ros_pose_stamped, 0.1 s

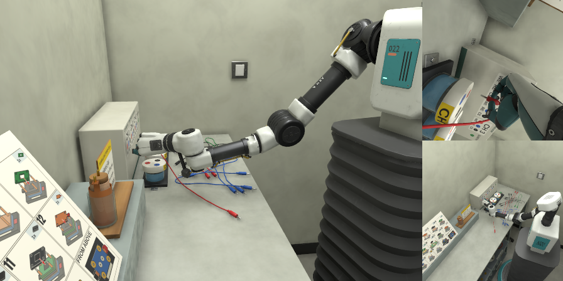R 633 -480 133, 16 -95 -27, 99 16 1, 0, tips 18 34 106, 19 54 108, 6 45 62, -10 44 56, -23 42 51. Base. Camera 715 561 512, -29 -90 -33, -95 31 0
pose: {position: {x: 0.6332, y: -0.4799, z: 0.1330}, orientation: {x: 0.519, y: 0.604, z: -0.387, w: 0.464}}
gripper: {position: 0.0004}
thumb: {thumb_x: 0.0179, thumb_y: 0.0343, thumb_z: 0.1063}
index: {index_x: 0.0187, index_y: 0.0542, index_z: 0.1081}
middle: {middle_x: 0.0064, middle_y: 0.0452, middle_z: 0.0621}
ring: {ring_x: -0.0100, ring_y: 0.0439, ring_z: 0.0556}
little: {little_x: -0.0226, little_y: 0.0424, little_z: 0.0505}
base: {forward: 0.0000, left: 0.0000, turn_left: 0.000}

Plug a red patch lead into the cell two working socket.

pose: {position: {x: 0.6317, y: -0.4822, z: 0.1284}, orientation: {x: 0.522, y: 0.603, z: -0.383, w: 0.465}}
gripper: {position: 0.0000}
thumb: {thumb_x: 0.0187, thumb_y: 0.0445, thumb_z: 0.1012}
index: {index_x: 0.0220, index_y: 0.0421, index_z: 0.0990}
middle: {middle_x: 0.0064, middle_y: 0.0452, middle_z: 0.0623}
ring: {ring_x: -0.0101, ring_y: 0.0440, ring_z: 0.0556}
little: {little_x: -0.0223, little_y: 0.0424, little_z: 0.0507}
